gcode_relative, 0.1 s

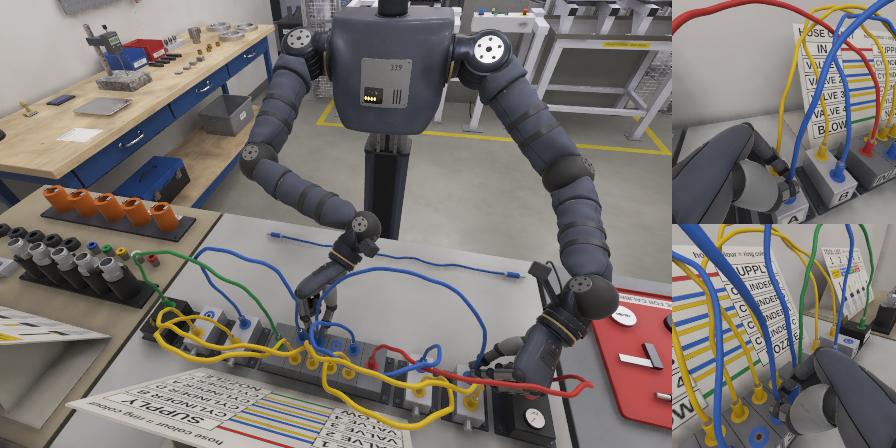R 658 -40 86, 63 17 -76, 41 -90 14, 0, tips 18 38 124, 18 55 126, 6 45 63, -10 43 56, -22 42 51. L 670 255 87, 5 -67 -74, -99 8 -15, 0, tips 17 -35 125, 17 -51 125, 7 -45 62, -10 -43 56, -22 -42 51. Base. Camera 940 94 674, -69 -20 -70, -24 97 -4

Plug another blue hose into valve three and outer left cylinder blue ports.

T1 G91 G1 X-1.0 Y0.2 Z1.0
T2 G91 G1 X-0.9 Y1.6 Z0.9
